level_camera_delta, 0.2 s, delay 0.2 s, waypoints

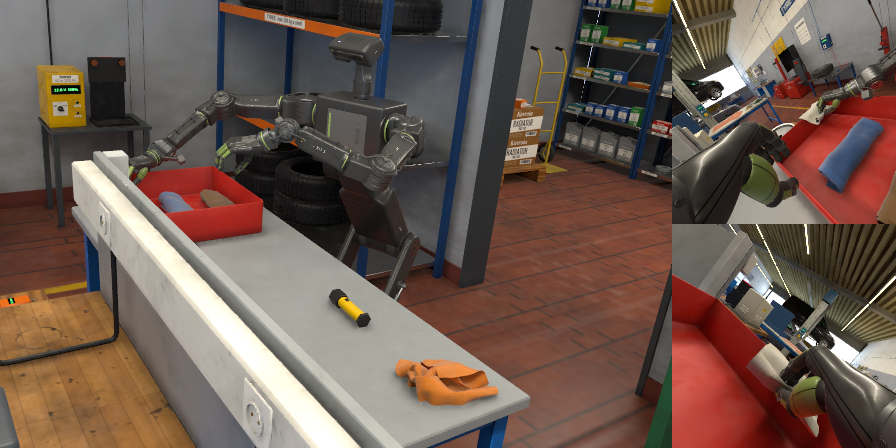R -637 728 2093, -29 80 -53, -37 -60 -71, 0, tips 16 45 122, 21 60 126, 4 59 125, -13 53 122, -27 55 109. L -278 581 1945, -39 91 16, 92 37 11, 32, tips 15 -23 124, 21 -70 125, 4 -70 126, -13 -71 122, -27 -73 109. Base. Camera 1670, 3 36 93, 100 -8 0

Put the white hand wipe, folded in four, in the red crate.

R515520508511492494500t502520490i499484494m501492496r500500500l499501500 L500500500500499500501t500500500i500500500m500500500r500500500l500500500 B500500501
